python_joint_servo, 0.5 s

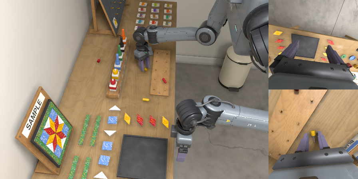R joints 7 -2 22 69 -6 -86 28, 404 -327 21, -15 15 -98, 69 72 0, 33. L joints -36 7 -1 136 28 -100 -23, 220 290 209, 0 0 -100, 0 100 0, 94. Torso joints 696. Base. Camera 335 842 1119, 7 -67 -74, -99 -11 0
right.servo_j([0.128, -0.030, 0.384, 1.206, -0.101, -1.506, 0.494])
right.gripper.move(0.033)
left.servo_j([-0.633, 0.120, -0.020, 2.369, 0.492, -1.752, -0.398])
left.gripper.move(0.094)
torso.move(0.696)
base.move(0.000, 0.000, 0.000)

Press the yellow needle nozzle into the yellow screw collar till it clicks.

right.servo_j([0.133, -0.027, 0.382, 1.182, -0.099, -1.487, 0.493])
right.gripper.move(0.000)
